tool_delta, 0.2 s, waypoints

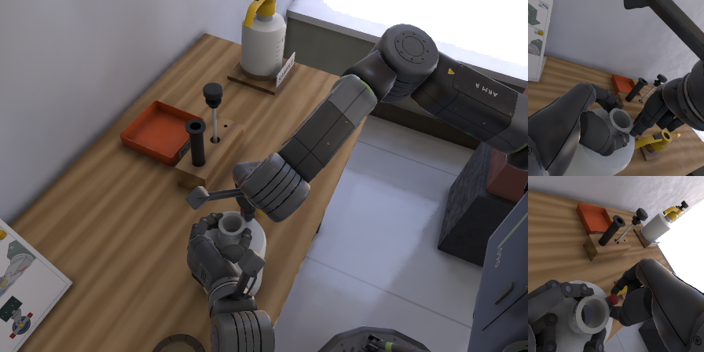R 5 630 434, 0 100 1, -21 -1 98, 8, tips 12 30 125, 16 61 125, 6 44 65, -10 41 58, -22 40 52. L -18 622 384, 36 42 83, 92 0 -39, 37, tips 16 -21 124, 24 -72 125, 7 -74 126, -10 -43 56, -22 -42 51. Base. Camera 821, 5 78 63, 100 -6 0

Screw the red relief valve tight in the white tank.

R500501500500500481502t501498500i500502500m500500500r500500500l500500499 L500500501500499500486t503464488i498518495m500518494r500501500l501500501 B500499500
